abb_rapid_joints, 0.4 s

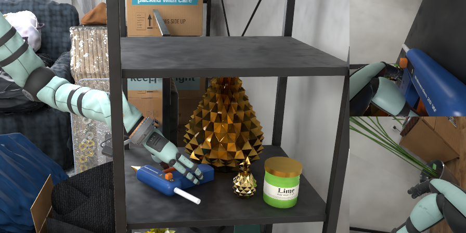R joints 18 40 -25 130 24 -43 151, 497 -98 915, 39 92 7, 84 -33 -43, 81, tips 13 -10 103, 18 89 104, 3 90 105. L joints 16 33 1 90 14 -59 13, 547 469 692, 13 58 -80, -99 12 -7, 81, tips 13 12 103, 18 -90 104, 4 -90 105. Torso joints 180. Camera 1081 -195 1125, -60 72 -33, 77 64 1
T_ROB_R: MoveAbsJ [18.3,39.7,-24.7,130.3,23.7,-43.0,151.2], vmax, fine, tool0;
T_ROB_R: g_MoveTo 80.6;
T_ROB_R: Set_thumb [12.6,-10.3,103.3];
T_ROB_R: Set_index [17.8,89.0,104.3];
T_ROB_R: Set_middle [3.4,89.6,105.3];
T_ROB_L: MoveAbsJ [16.1,32.6,1.2,89.9,14.3,-59.3,12.6], vmax, fine, tool0;
T_ROB_L: g_MoveTo 80.6;
T_ROB_L: Set_thumb [13.1,11.6,102.9];
T_ROB_L: Set_index [17.9,-89.6,104.0];
T_ROB_L: Set_middle [3.6,-89.9,105.2];
Set_torso [180.3];

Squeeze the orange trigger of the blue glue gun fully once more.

T_ROB_L: MoveAbsJ [15.9,32.4,1.5,91.4,14.6,-60.9,12.8], vmax, fine, tool0;
T_ROB_L: Set_thumb [13.2,12.0,102.7];
T_ROB_L: Set_index [17.9,-90.4,103.8];
T_ROB_L: Set_middle [3.6,-90.3,105.4];
